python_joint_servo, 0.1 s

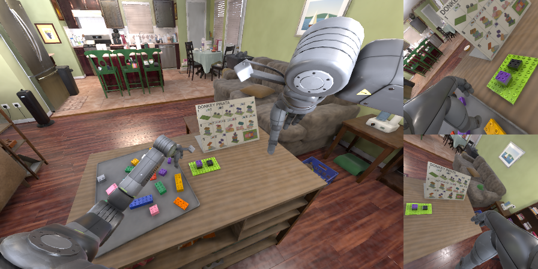R joints 114 18 -83 102 -101 96 -98, 437 7 427, 0 0 -100, 100 0 0, 96, tips 15 -12 123, 21 106 124, 4 106 125, -13 107 122, -28 104 102. L joints 22 33 -8 94 17 -78 29, 524 391 78, 0 1 -100, -93 -37 0, 54, tips 15 -12 124, 24 -81 125, 6 -81 125, -10 -40 65, -22 -40 59. Torso joints 373. Base. Camera 73 39 661, 73 35 -59, 43 -90 0
right.servo_j([1.997, 0.314, -1.444, 1.775, -1.766, 1.669, -1.702])
right.gripper.move(0.096)
right.move_thumb(0.015, -0.012, 0.123)
right.move_index(0.021, 0.106, 0.124)
right.move_middle(0.004, 0.106, 0.125)
right.move_ring(-0.013, 0.107, 0.122)
right.move_little(-0.028, 0.104, 0.102)
left.servo_j([0.381, 0.576, -0.140, 1.633, 0.303, -1.354, 0.511])
left.gripper.move(0.054)
left.move_thumb(0.015, -0.012, 0.124)
left.move_index(0.024, -0.081, 0.125)
left.move_middle(0.006, -0.081, 0.125)
left.move_ring(-0.010, -0.040, 0.065)
left.move_little(-0.022, -0.040, 0.059)
torso.move(0.373)
base.move(0.000, 0.000, 0.000)

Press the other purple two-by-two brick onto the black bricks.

left.servo_j([0.289, 0.685, -0.071, 1.652, 0.511, -1.259, 0.320])
left.move_ring(-0.010, -0.040, 0.066)
